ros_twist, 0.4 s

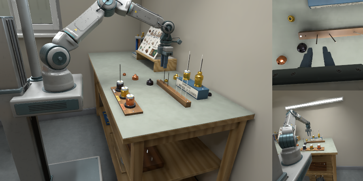R 663 62 151, -1 0 -100, 7 -100 0, 26. Base. Camera 215 -931 432, 25 89 -39, 97 -26 2

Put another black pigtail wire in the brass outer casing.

twist: {linear: {x: 0.022, y: -0.001, z: -0.024}, angular: {x: 0.00, y: 0.00, z: 0.00}}
gripper: {position: 0.026}
cmd_vel: {linear: {x: 0.000, y: 0.000}, angular: {z: 0.000}}
